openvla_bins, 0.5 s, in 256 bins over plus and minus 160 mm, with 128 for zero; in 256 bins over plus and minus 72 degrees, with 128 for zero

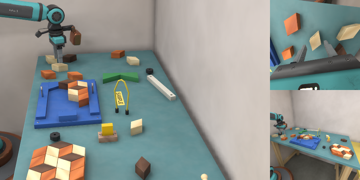R -386 -160 1886, 0 90 44, -46 -39 80, 60. Base. Camera 757, 0 -90 -44

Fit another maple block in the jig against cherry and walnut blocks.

129 139 133 128 128 128 138 128 128 128
